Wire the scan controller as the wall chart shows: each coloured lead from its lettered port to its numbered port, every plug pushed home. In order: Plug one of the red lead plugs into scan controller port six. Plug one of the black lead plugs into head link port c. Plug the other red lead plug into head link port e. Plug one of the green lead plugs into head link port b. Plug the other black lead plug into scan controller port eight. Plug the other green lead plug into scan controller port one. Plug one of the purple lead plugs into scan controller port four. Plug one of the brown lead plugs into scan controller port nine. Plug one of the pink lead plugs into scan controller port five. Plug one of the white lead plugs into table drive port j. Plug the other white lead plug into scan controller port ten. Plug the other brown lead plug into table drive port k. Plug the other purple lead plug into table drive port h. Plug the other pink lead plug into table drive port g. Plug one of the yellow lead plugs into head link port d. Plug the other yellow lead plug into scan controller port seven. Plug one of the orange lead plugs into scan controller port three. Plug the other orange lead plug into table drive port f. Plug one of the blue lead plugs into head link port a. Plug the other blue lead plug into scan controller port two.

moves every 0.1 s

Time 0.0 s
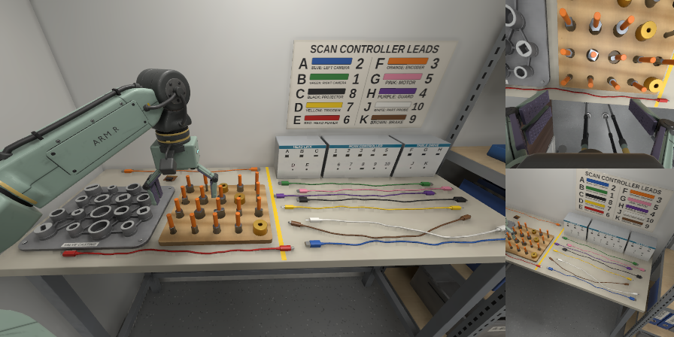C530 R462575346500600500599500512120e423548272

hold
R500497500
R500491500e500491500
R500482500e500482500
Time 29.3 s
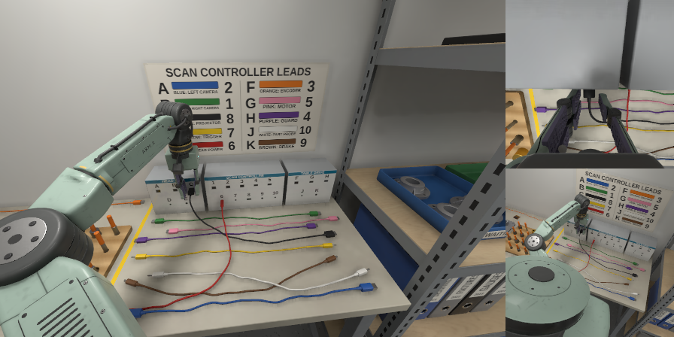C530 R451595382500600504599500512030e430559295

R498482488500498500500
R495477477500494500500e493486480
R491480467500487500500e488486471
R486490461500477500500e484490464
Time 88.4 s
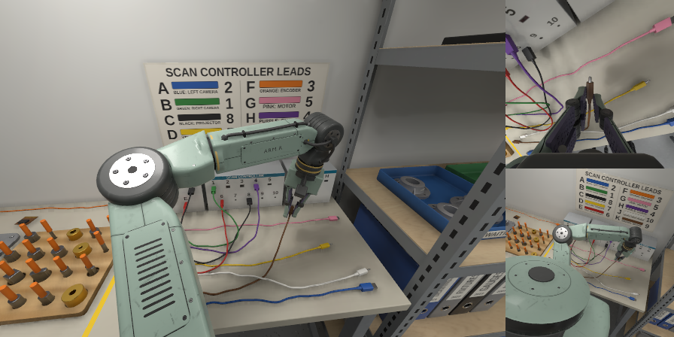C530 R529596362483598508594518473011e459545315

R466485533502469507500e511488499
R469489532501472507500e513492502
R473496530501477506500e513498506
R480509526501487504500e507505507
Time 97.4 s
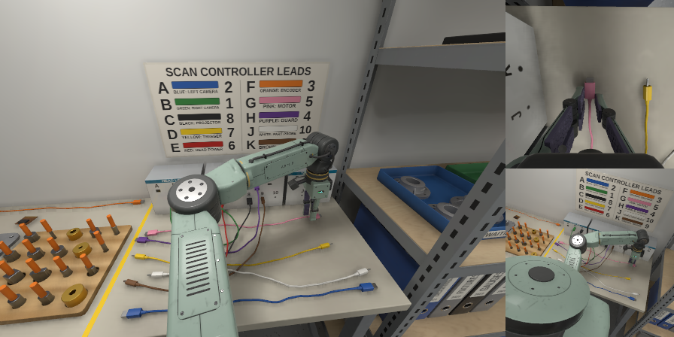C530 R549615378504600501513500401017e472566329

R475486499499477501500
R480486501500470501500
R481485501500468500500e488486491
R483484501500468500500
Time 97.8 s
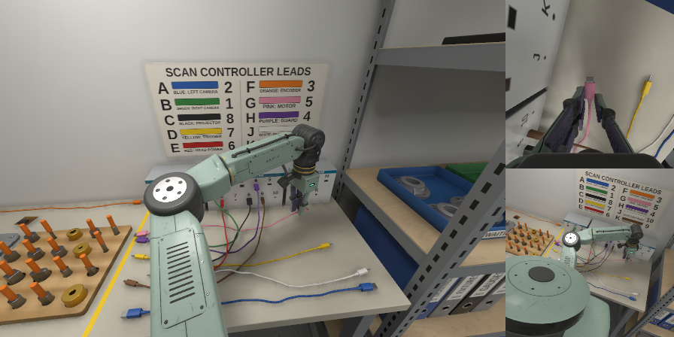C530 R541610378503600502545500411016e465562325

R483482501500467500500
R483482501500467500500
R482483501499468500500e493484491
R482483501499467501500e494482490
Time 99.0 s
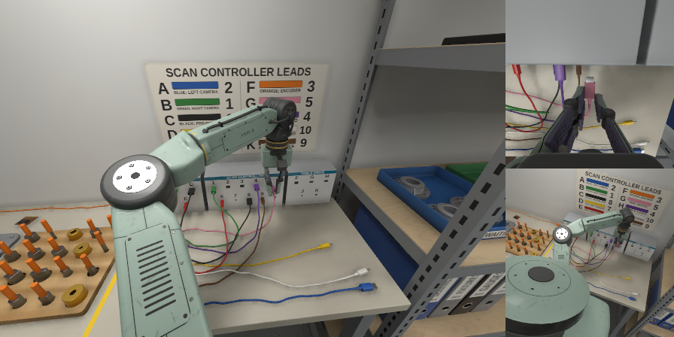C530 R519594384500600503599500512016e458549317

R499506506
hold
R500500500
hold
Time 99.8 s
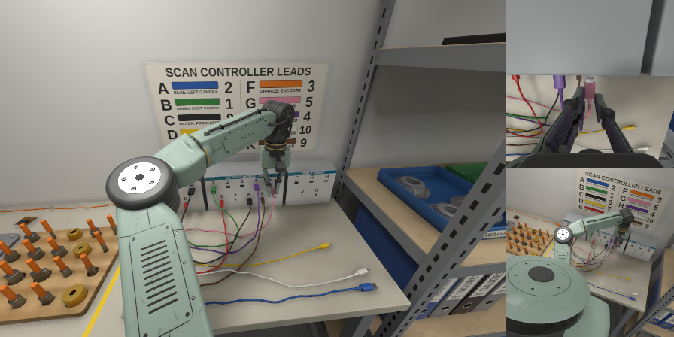C530 R518596385500600503599500512016e459550318

R500499506498499500500e508498503
R500500508498499500500
R499500508
R499500507
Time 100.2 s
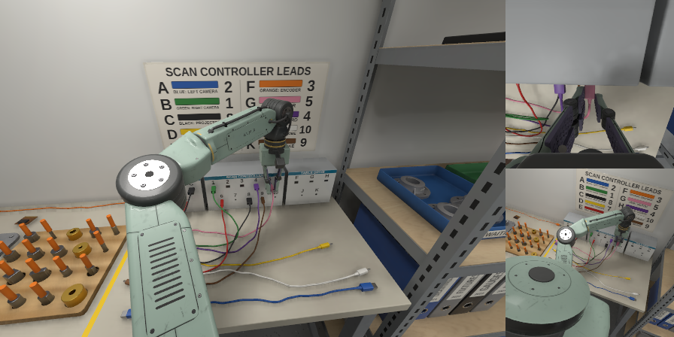C530 R518595388500600501599500513016e462550319

R499500507
R499500510
R499500511
R499500510
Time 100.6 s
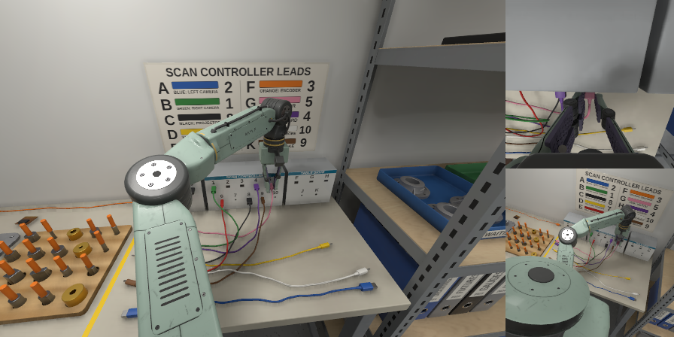C530 R518595390500600499599500513016e464551321

R499500506
R500500502
R500500499
R500500498
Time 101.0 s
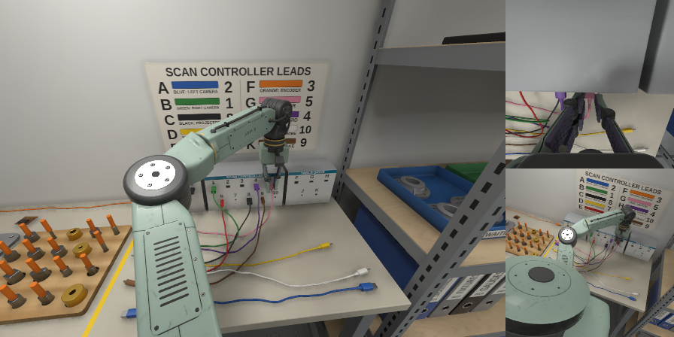C530 R518595390500600501599500513016e463551320

hold
hold
R500499499500500500511
hold
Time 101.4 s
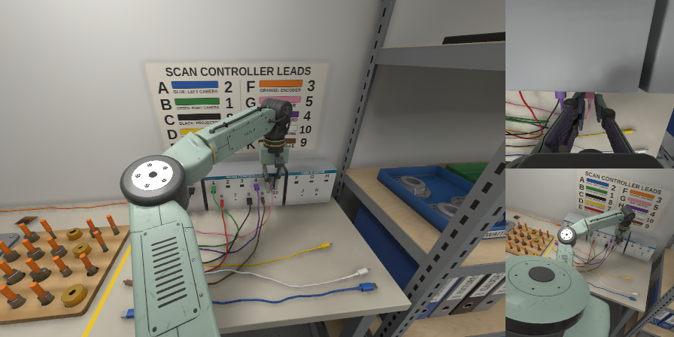C530 R518595390500600501599500513016e462551320

hold
hold
R500499499
R500492497
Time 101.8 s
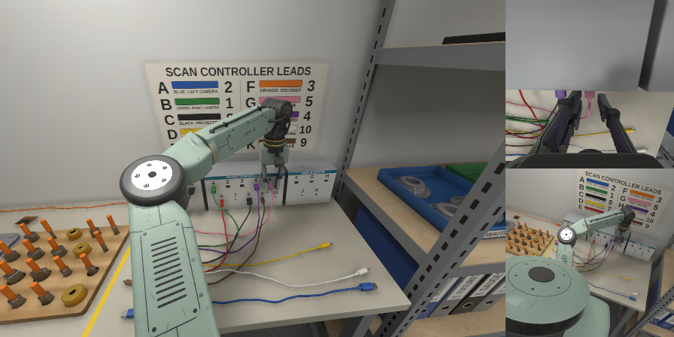C530 R518595389500600501599500513027e462551320

R502484493500501500500
R511479483500506500500e501486494
R521479471500512500500e500485493
R531487462500521500500e499491495
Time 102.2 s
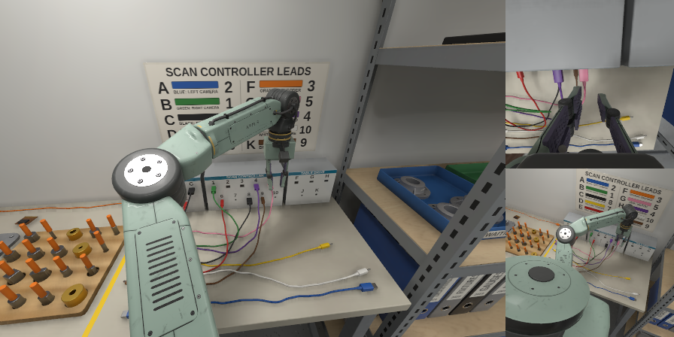C530 R522587382500600502600500504027e462546317

R536497458500529500500e500498499
R538502458500533500500e503502503
R540502457499535500500e506503505
R541502457499535499500e510504507
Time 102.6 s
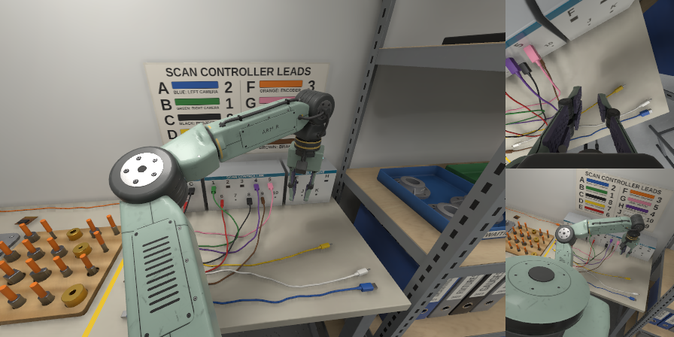C530 R539587364500600502591501459027e463546318

R539503458500533499500e512504508
R538503458500533499500e515505510
R539502458500534499500e520506512
R540505458499534499500e524507513
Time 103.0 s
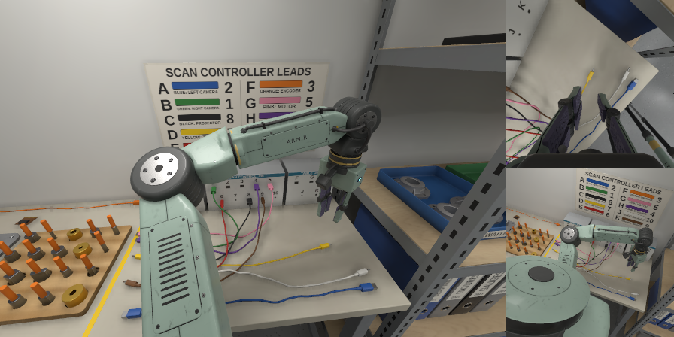C530 R553588349502600502566501425027e469548322

R539510458499532500500e526508513
R533526465500521500500e522511512
R526541473500510499500e516516511
R515545485e508517509
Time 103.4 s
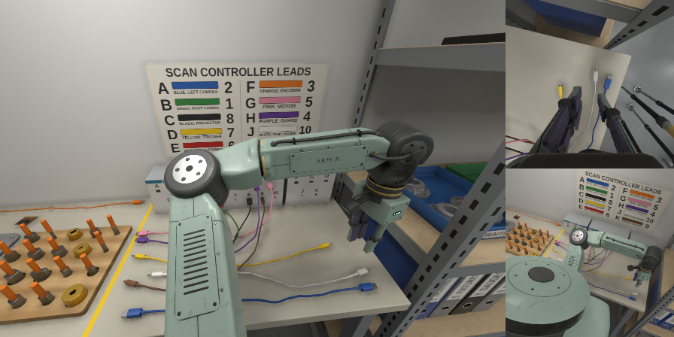C530 R568595333502600502532501405027e479552327

R506537495
R501522500
R500509500
hold
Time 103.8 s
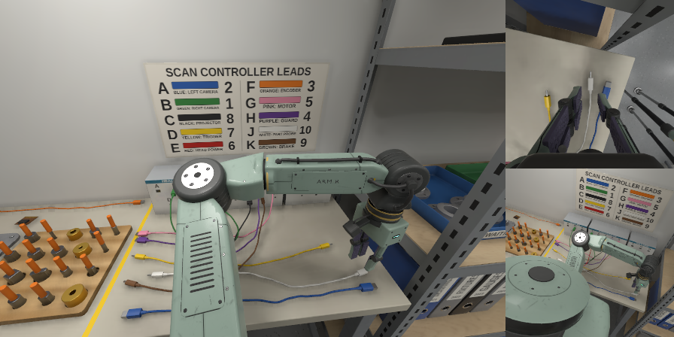C530 R571609330503600501531500405027e479556329

R500501501
hold
hold
hold
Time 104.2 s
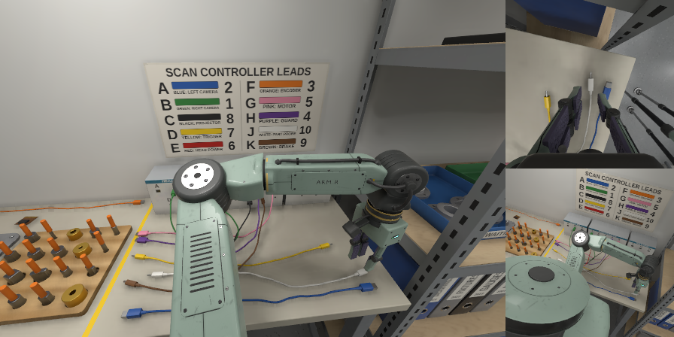C530 R571609330503600501532500405027e479557329

R499507500500500500497
R498515501
R498521501
R499522501
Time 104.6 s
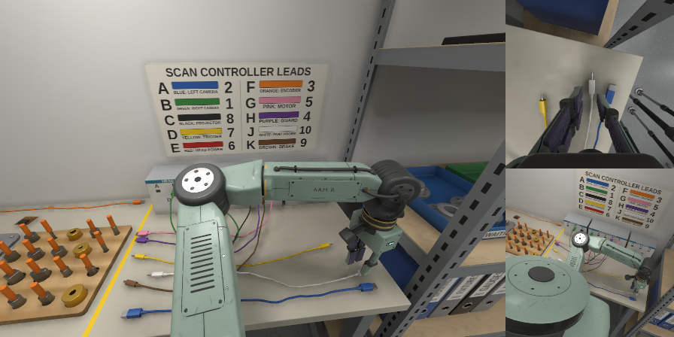C530 R571614331503600501532500405024e478560329

R500518500
R500514500e501504501
R500508500
hold
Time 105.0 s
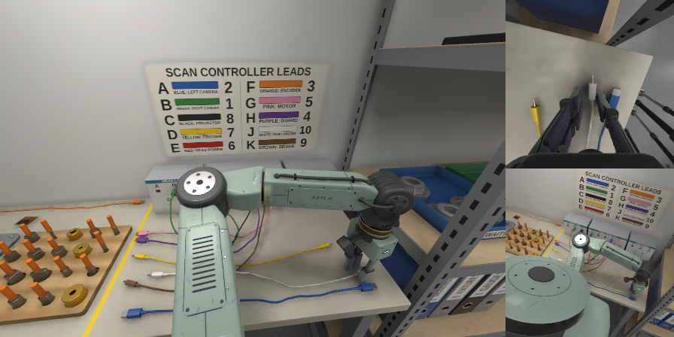C530 R571621331503600501532500405024e478562330

hold
R500500500500500500476
hold
hold
hold
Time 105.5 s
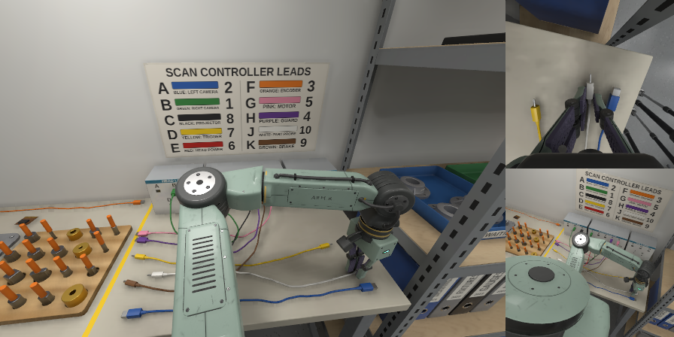C530 R571621331503600501532500405011e478562330

hold
hold
hold
hold
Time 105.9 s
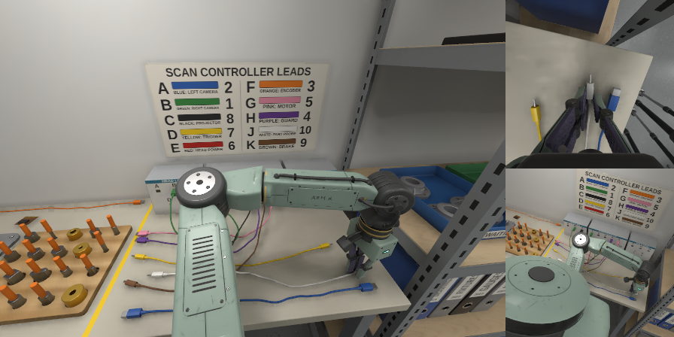C530 R571621331503600501532500405011e478562330

hold
hold
R500493500
R499484500500499500500
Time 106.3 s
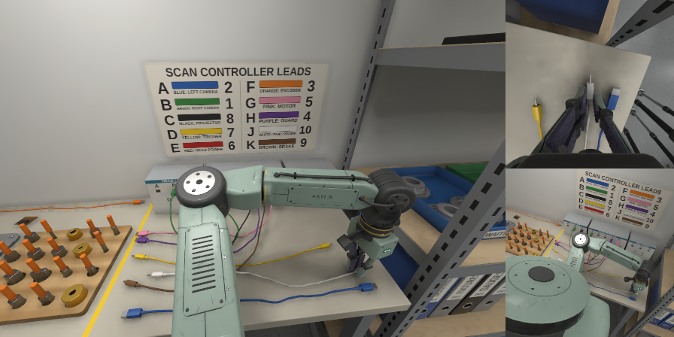C530 R571619331503600501532500405011e478562330

R498474502500492500500
R496470507500484501500e500481494
R492478521499477501500e495482493
R487489534499472500500
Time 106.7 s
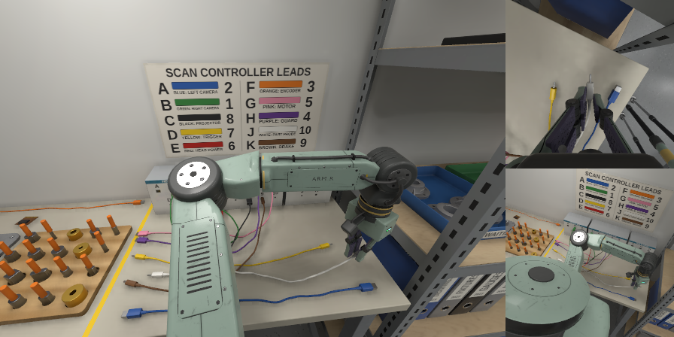C530 R568609337502600501555500417011e477555328

R484496541500469500500
R484499541501469500500
R484500540501468500500e495494496
R484500541501468500500e498493496
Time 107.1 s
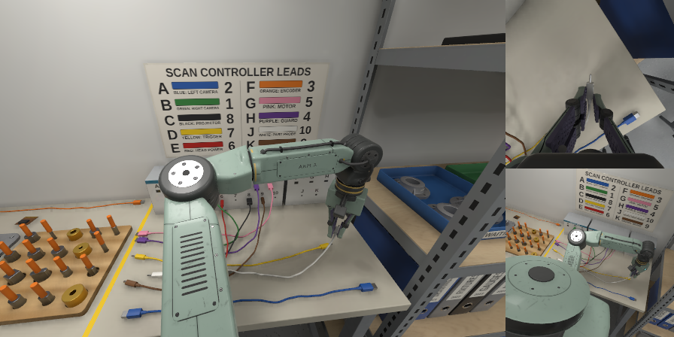C530 R561608354502600502587500450011e474554326

R484499541501469500500e500495498
R484500541501469500500e502498500
R485500540501470501500e505498501
R486500539501472501500e508499502
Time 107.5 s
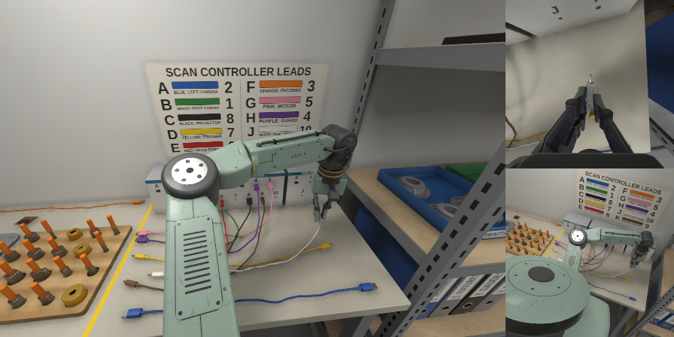C530 R555608369500600503599500488011e475552326

R487501537501478500500e508501503
R489504532501486500500e507504504
R492506529501493500500e508507505
R495508525e509508505
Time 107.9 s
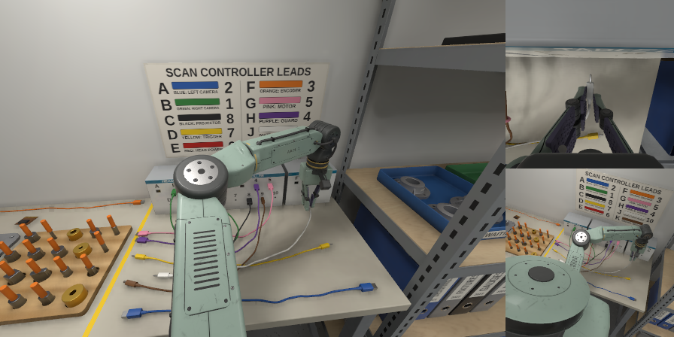C530 R550610385499600503599500512011e479554328

R498506515
R499503506
R500500501
hold
R501500500
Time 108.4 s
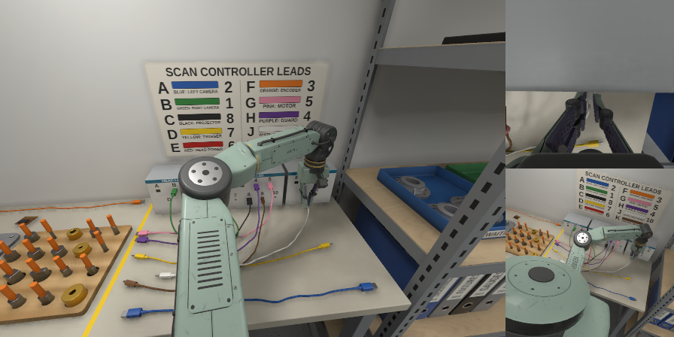C530 R549611388499600504599500512011e480555328

hold
hold
hold
R500500502500499500500
R500500505500497500500
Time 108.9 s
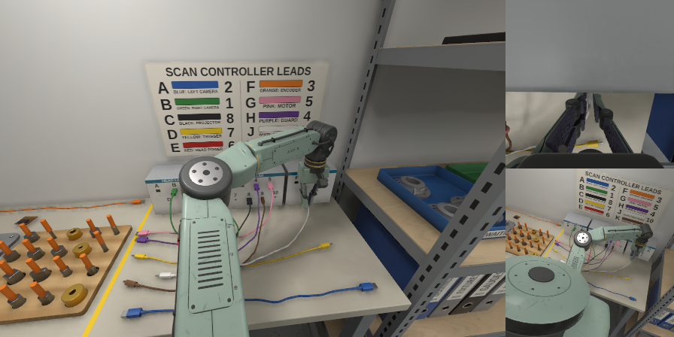C530 R550610388499600504599500512011e481556329

R500500507
R499500509
R499500510
R499500511
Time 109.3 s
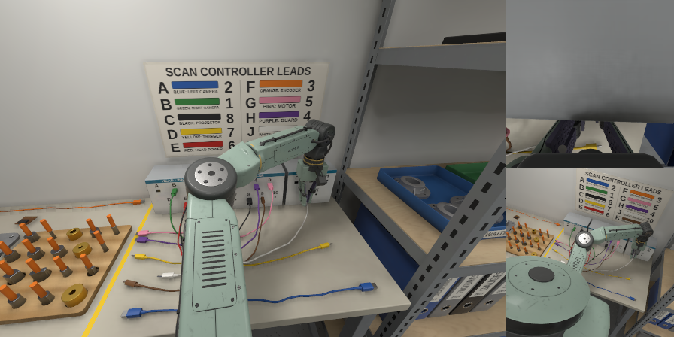C530 R549610391499600503599501514011e483557330

R499500512
R499501512
hold
hold
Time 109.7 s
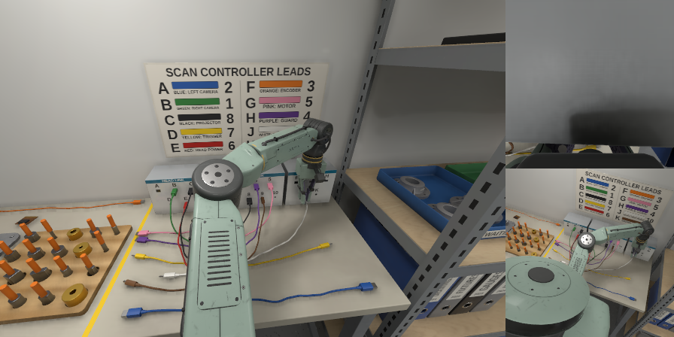C530 R549610394499600501599501514011e485558331

R500501502503500499500
R500500499
R500500498
hold
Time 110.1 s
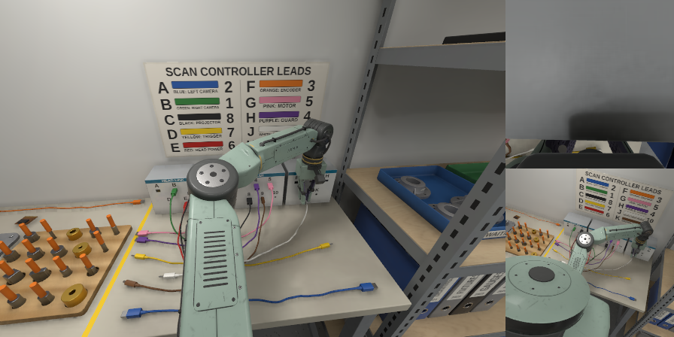C530 R549611393500600504599500514011e483557330

hold
R500500499500500500511
hold
hold
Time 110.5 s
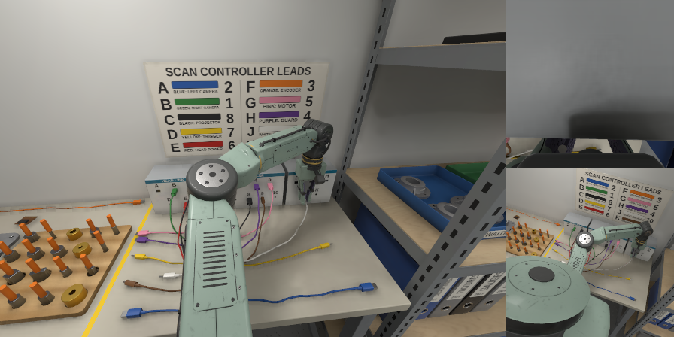C530 R549611393500600504599500514015e483557330

hold
R500499500
R501493497
R501484494500499500500e501488497
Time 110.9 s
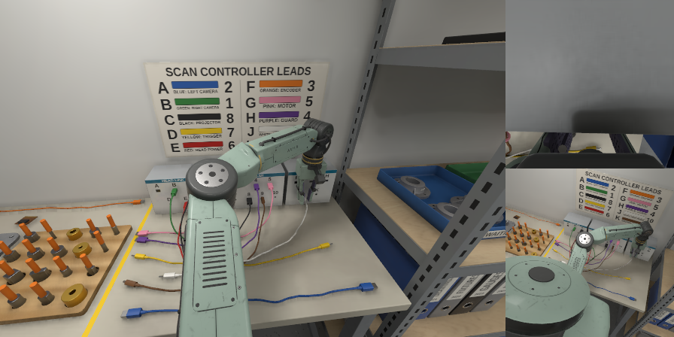C530 R549609393500600504599500514022e483557329

R501468490500496501500e503480494
R499456486500492500507e501475491
R487457479500485500500e486481489
R471464473499479500500e470487486
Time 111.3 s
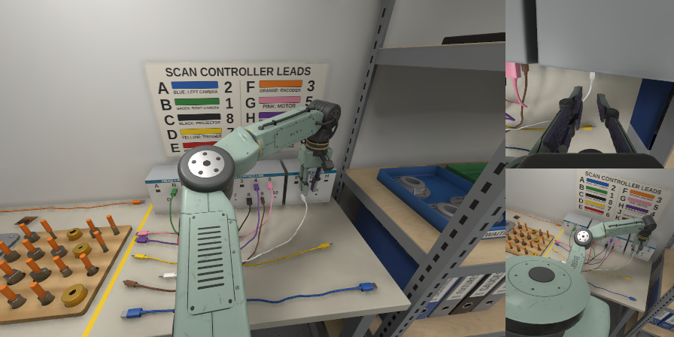C530 R548594386499600504596500526028e480548326

R456480470499476500500e455490480
R448493468499475500500e446497477
R443499466499475500500e442504474
R442501465499475500500
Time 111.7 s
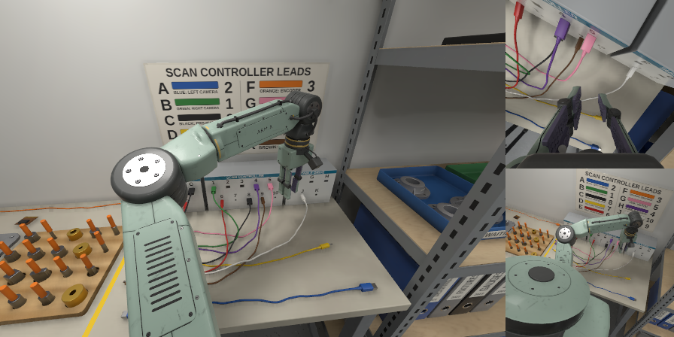C530 R527589373498600504581499558029e459547316

R442501465499475500500
R443501466498475500500e454496458
R443501467498476500500e459495454
R442500466498475500500e461496450
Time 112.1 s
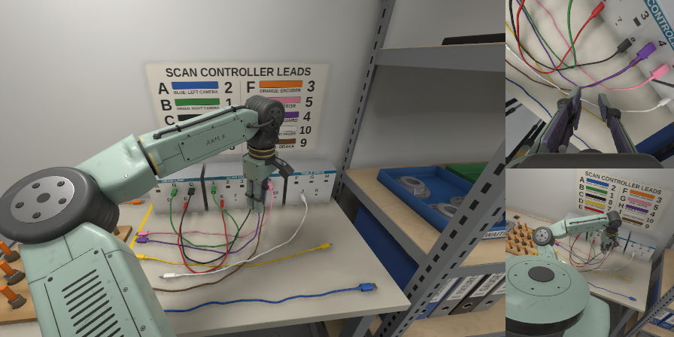C530 R503589358497600503555499583029e439545298

R442500465499475500500e464499447
R443500465499475500500e468500445
R444501466499476500500e474501445
R443501466499476500500e478502444
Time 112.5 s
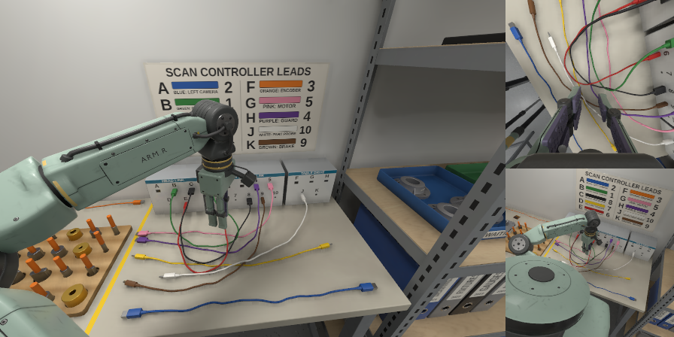C530 R482588345497600502526499597029e425545274

R444504467499476500500e482505445
R445509467499478500500e485509446
R455526474499486500500e487517457
R468541482
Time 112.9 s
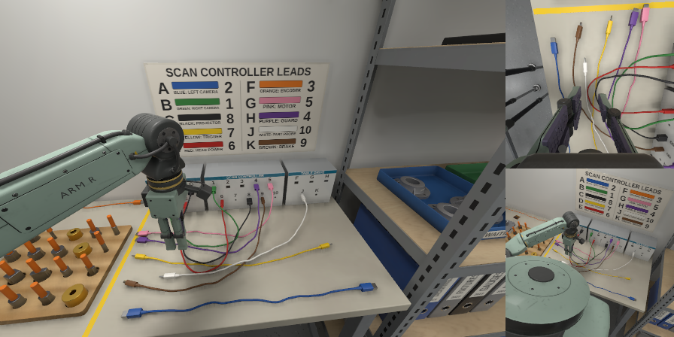C530 R459591331497600500494499600029e418550252

R483543491
R494534496
R499520499
R500508500
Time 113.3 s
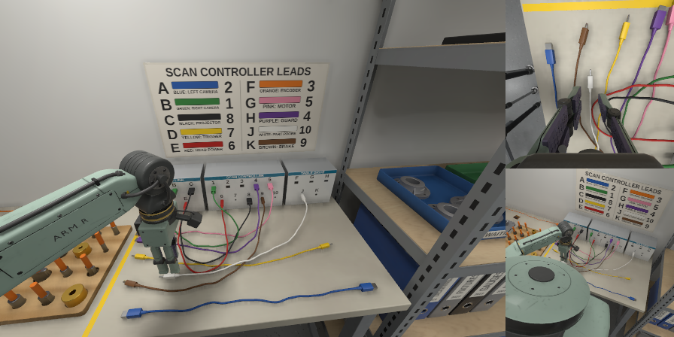C530 R453608327497600500492500600029e415558247

hold
R500500500
hold
hold
R500508500500500500495
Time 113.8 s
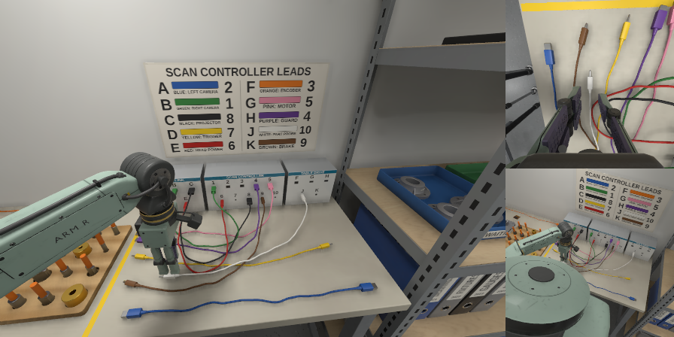C530 R453609328497600500492500600029e415558248

R499516500
R499521501e498506499
R499522500500500501500
R499519500
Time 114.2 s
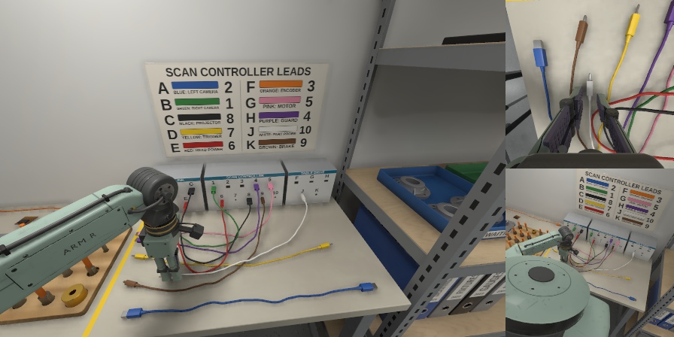C530 R452618328496600499492500600024e414561248

R500514500
R500508500
hold
hold
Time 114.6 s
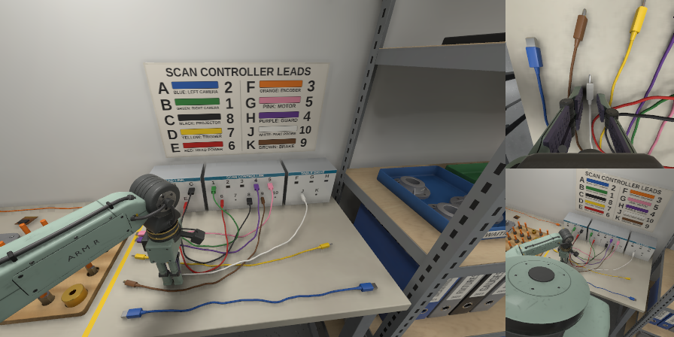C530 R452621328496600499492500600024e413563248

R500500500500500500476
hold
hold
hold
